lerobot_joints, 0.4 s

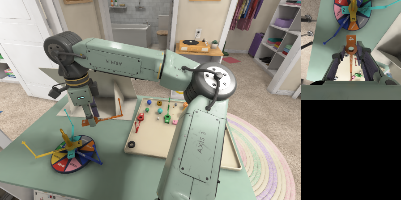R joints 35 112 -72 109 -63 100 -25, 611 175 180, 0 -1 -100, 97 24 0, 31. Torso joints 540. Base. Camera 242 -6 533, 79 -6 -61, -7 -100 0
{"j1.pos": 35.4, "j2.pos": 112.1, "j3.pos": -71.5, "j4.pos": 108.9, "j5.pos": -63.0, "j6.pos": 99.6, "j7.pos": -24.6, "grip.pos": 26, "t1.pos": 539.5, "forward.pos": 0.0, "left.pos": 0.0, "turn_left.pos": 0.0}

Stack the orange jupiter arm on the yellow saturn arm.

{"j1.pos": 21.3, "j2.pos": 115.3, "j3.pos": -74.1, "j4.pos": 101.3, "j5.pos": -61.7, "j6.pos": 99.0, "j7.pos": -21.6, "grip.pos": 22, "t1.pos": 539.4, "forward.pos": -0.1, "left.pos": -0.2, "turn_left.pos": 0.0}
